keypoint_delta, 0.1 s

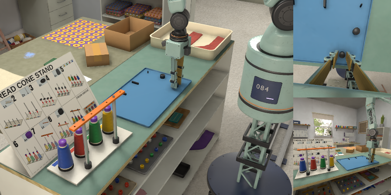R 160 900 1548, 0 100 0, 53 0 85, 36. Base. Camera 931, 0 54 84, 100 -1 0

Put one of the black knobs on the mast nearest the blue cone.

R500500500508500514492500486 B500500500
